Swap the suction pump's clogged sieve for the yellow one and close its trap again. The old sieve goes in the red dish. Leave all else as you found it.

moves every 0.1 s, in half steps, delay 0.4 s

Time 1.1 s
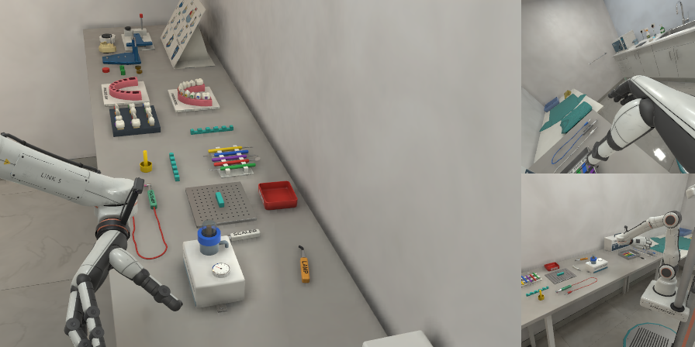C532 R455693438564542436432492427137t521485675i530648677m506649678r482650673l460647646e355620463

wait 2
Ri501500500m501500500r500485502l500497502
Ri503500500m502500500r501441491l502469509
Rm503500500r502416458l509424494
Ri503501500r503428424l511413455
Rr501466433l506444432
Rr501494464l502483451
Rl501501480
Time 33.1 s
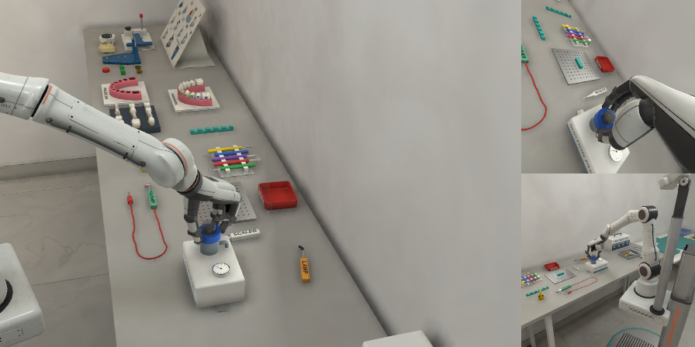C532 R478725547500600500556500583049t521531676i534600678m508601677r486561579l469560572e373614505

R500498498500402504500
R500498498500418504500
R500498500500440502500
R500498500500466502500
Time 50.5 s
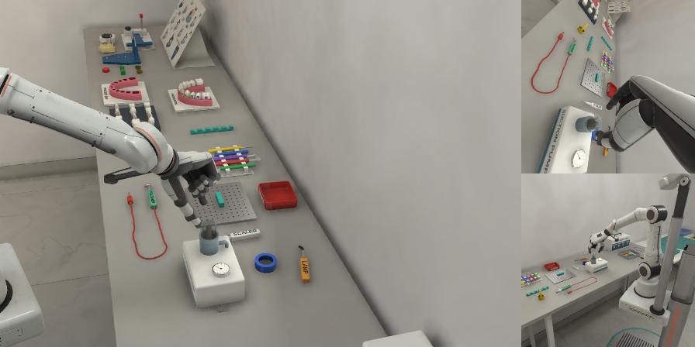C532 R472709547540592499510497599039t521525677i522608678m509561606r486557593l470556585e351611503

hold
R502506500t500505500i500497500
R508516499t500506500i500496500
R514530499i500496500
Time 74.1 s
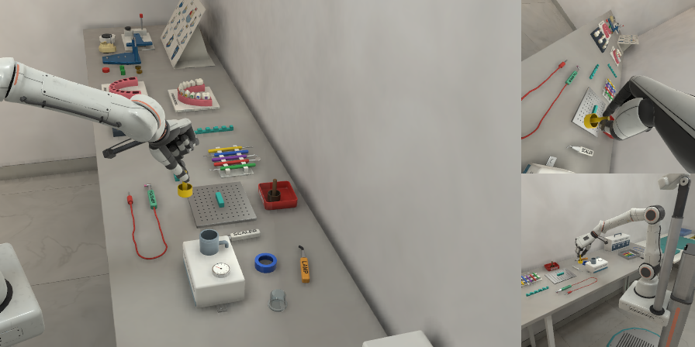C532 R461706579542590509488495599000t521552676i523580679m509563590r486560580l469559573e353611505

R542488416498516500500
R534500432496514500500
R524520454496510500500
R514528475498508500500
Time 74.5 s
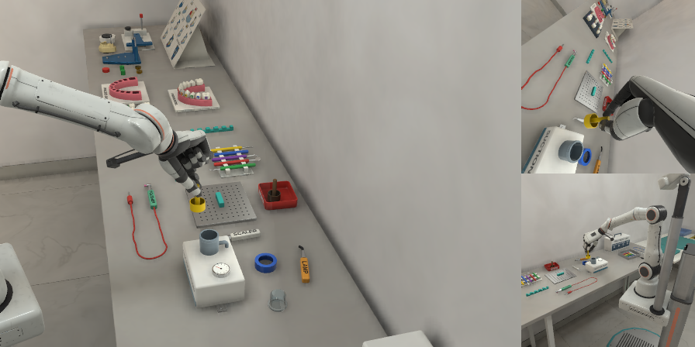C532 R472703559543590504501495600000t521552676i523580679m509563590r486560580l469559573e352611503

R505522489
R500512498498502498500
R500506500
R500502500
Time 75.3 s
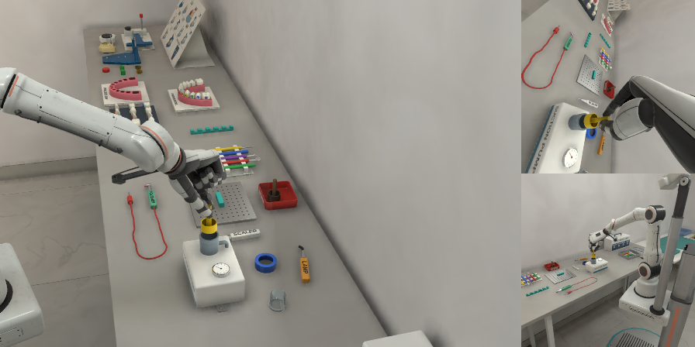C532 R477708547543590499510497599000t521553676i523580679m509563590r486560580l469559573e355611503

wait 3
R498500500
hold
hold
R500498500
hold
R498500500502500498500
R494506497505500487500
R489512493508498475500
R487514493505498473500
R487514495502500480500
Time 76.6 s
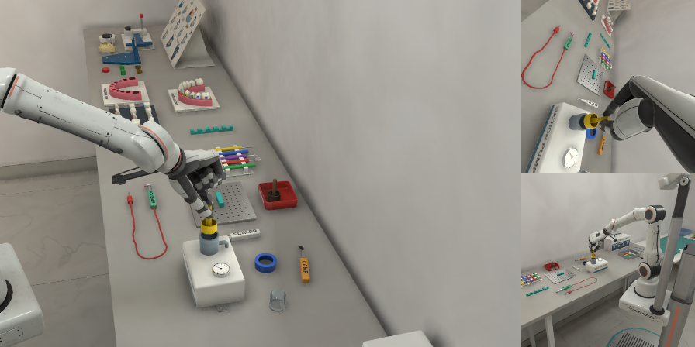C532 R477708548543590499510497599000t521553676i523580679m509563590r486560580l469559573e355611503

R492510499t502517495m500501499r500501499
R496508500500500496500
R496504500
R494502499
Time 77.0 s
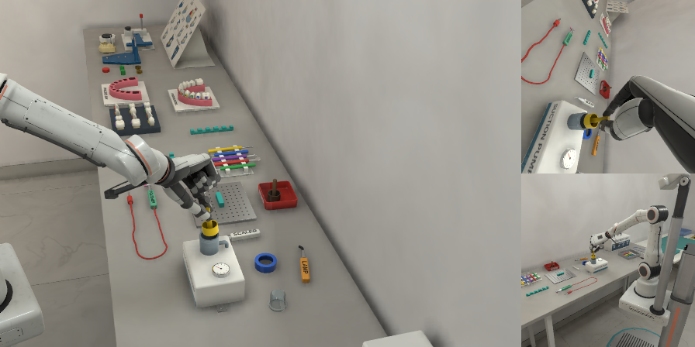C532 R476710547557582503508491599000t521553676i523580679m509563590r486560580l469559573e349610502

R492502499
R494504499500500502500
R496504500
R502504500501500506500
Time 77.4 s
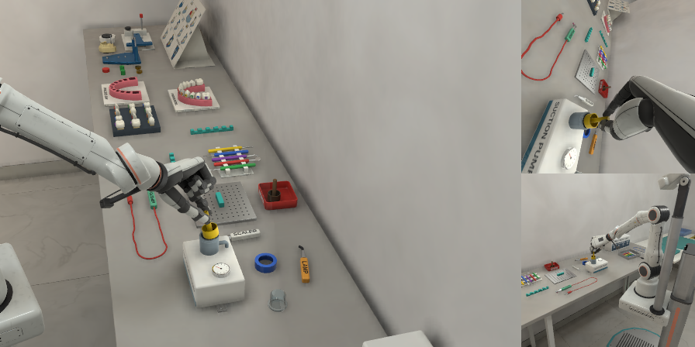C532 R475712547559580502508491599000t521552677i523580679m509565589r486561579l469559572e348610502

R506504499501500512500
R512504499499500514500
R508502499499500510500
R502500500
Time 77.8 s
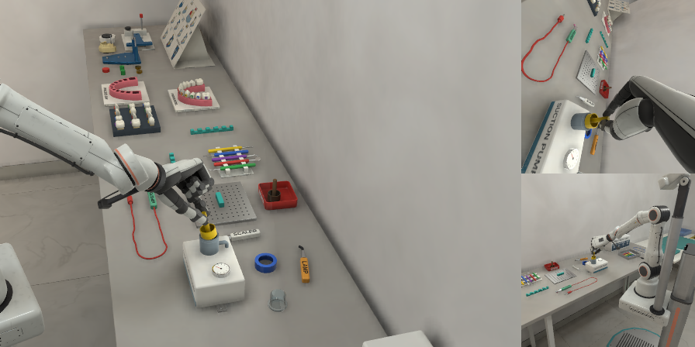C532 R474713547558581502508491599000t521552677i523580679m509565589r486561579l469559572e348610502

hold
hold
R506506499501500506500
R512514499501500514500
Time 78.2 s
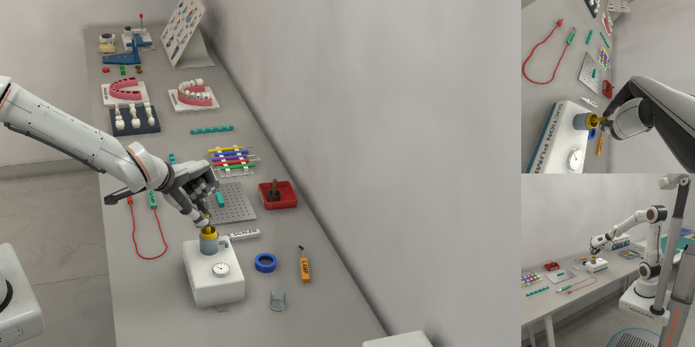C532 R476714547551586502509492599000t521552677i523580679m509565589r486561579l469559572e353611503

R512522499502500516500
R508524499501500510500
R502522500500502504500
R500516498
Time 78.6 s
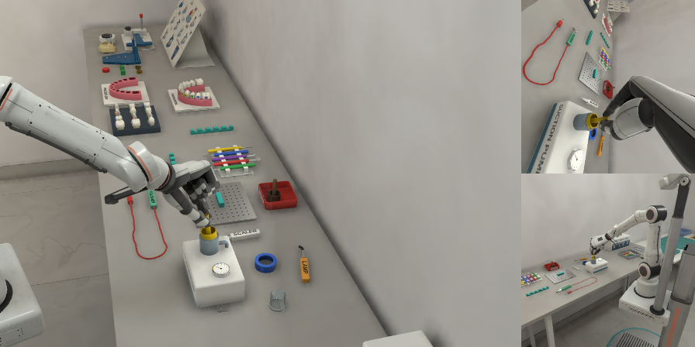C532 R476715547549587503509492599000t521552677i523580679m509565589r486561579l469559572e356611503

R498512498500500500500
R500506500
R500502500
hold
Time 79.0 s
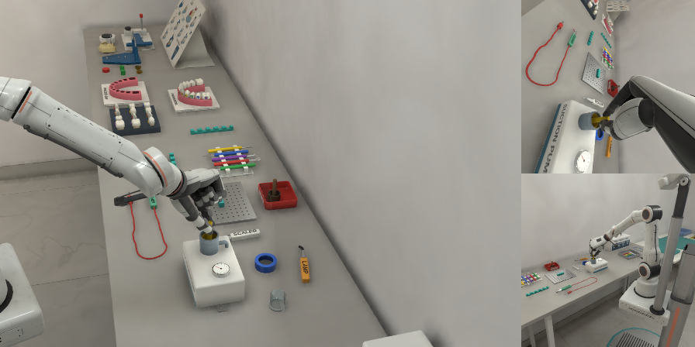C532 R478720547542591503510492599000t521552677i523580679m509565589r486561579l469559572e362612504

hold
Rt501509498i502490497
R498498500500498500500t499500500i500499500
Rt500499500i500501500
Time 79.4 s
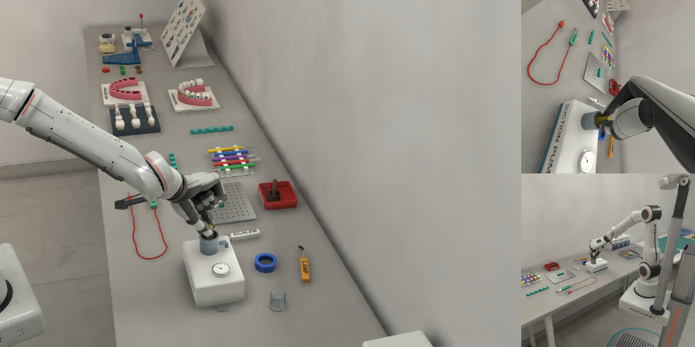C532 R478722547542591503510492599000t521552677i523580679m509565589r486561579l469559572e362612504

R500498498500498500500t500499500i499501500
Rt501498499i500502499
R498498498500498500500t501498499i500503499
R498488500t500492499i499510499m500497505r500500504l501498503
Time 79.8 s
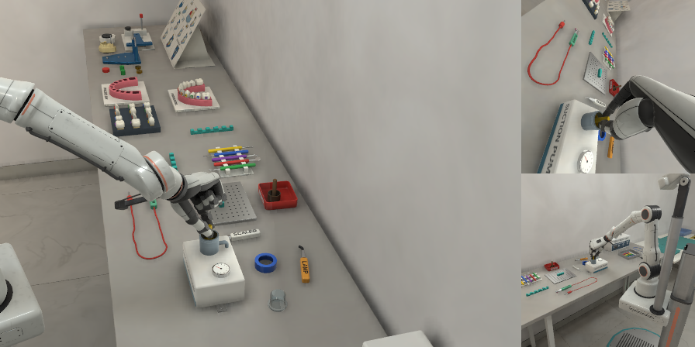C532 R478722547542591503509492599001t521551677i523581679m509565589r486561579l469559572e362612504

R500474500t500487500i499514500m500499505r500498505l501496505
R500458498500502500500t500484500i499516500m500498511r500497510l501497508
R505454491500504500500t500483500i499516500m500500506l500499504
R530474475500508502500t500487500i499513500r500500505l501500503
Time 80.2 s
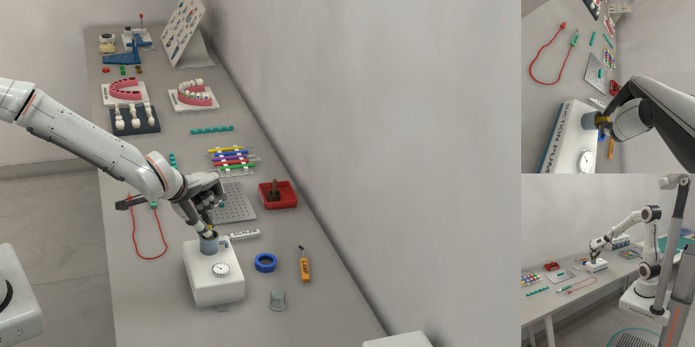C532 R478721547542591503508493599006t522547676i523585678m509564590r486560580l469559573e362612504

R558504456498512502500m500500503r500500503l501500502
R573534445498514502500i500503500m500500506r500500503
R575548443498516502500r500500503l500500503
R575554441498516500500m500500504r500500502
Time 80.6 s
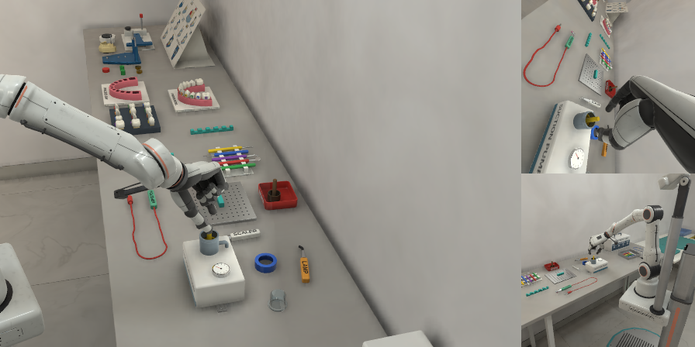C532 R480713545542591502511493599034t521528676i521605678m509562599r486558590l469556580e360611503

R573552441498516498500l500500503
R569548445498516498500r500499501
R563544450498514498500
R552536459498510498500
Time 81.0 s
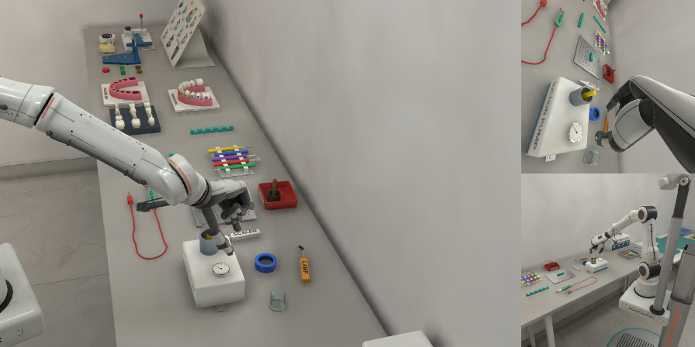C532 R497723532540592496522494597039t521524676i521608678m509562605r486558593l469555583e376615502

R539528466498508498500
R522516482498506498500
R511506491
R504502496
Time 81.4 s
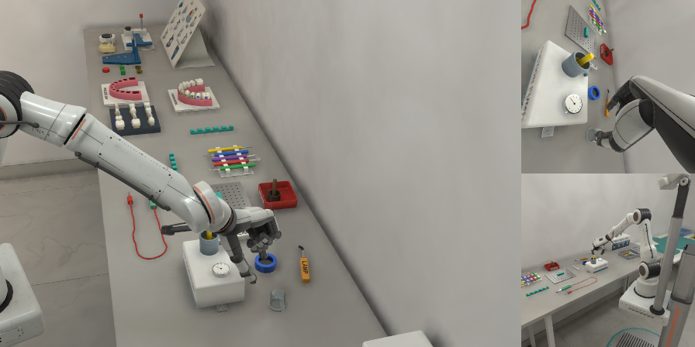C532 R510733521538592492532495595039t521524676i521608678m509562606r486557594l469555585e390621499

R503502494500502498500
hold
hold
hold
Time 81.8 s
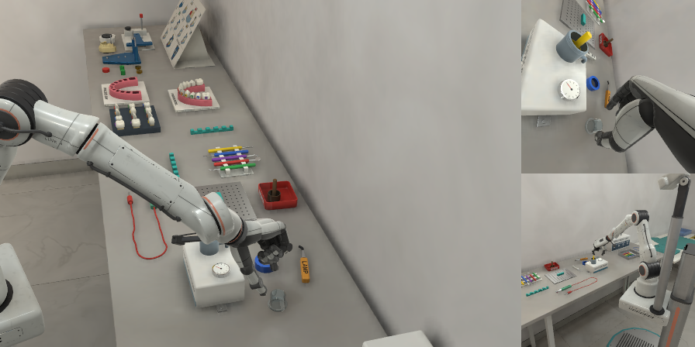C532 R514735518538592490534496594039t521524676i521608678m509562606r486557594l469555585e393623499

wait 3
R502506500t500503500i500497500
R506518497t500506500i500495500
R510530497i500495500
R514536495t500505500i500495500
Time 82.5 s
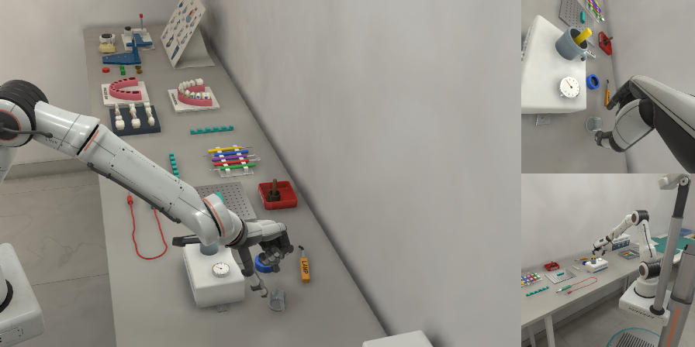C532 R515736517538592490535496594039t521524676i521608678m509562606r486557594l469555585e393623498

R514536495t500504500i500495500
R512534495t500504500i500495500
R510524497t500504500i500495500
R506514497t500504500i500495500
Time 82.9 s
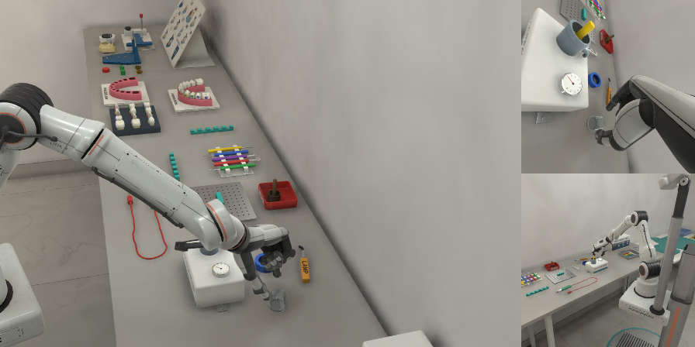C532 R517741517538592490535496594032t522530676i521603678m509562606r486557594l469555585e398627498

R500504500t500504500i500495500
R498500500t500504500i500495500
Rt500504500i500495500
Rt500504500i500495500
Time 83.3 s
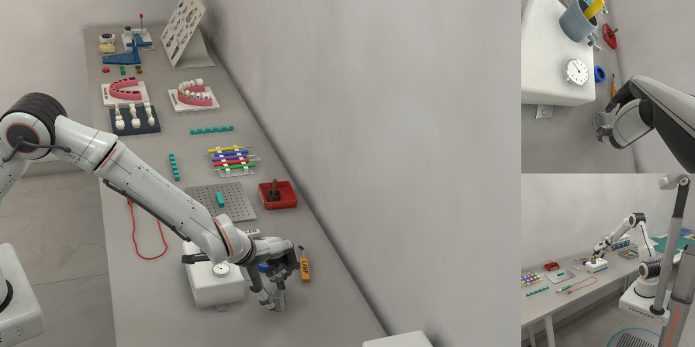C532 R520748516538592490535496594025t521534676i522598678m509562606r486557594l469555585e402630497

Rt500503499i500496499m500500499r500500499l501500499
Rt501509498i501490497m500500496r500501496l501501497
Rt501516496i502484495m500499495r500500496l501501496
Rt501517495i502484495m500500495r500500496l501501496
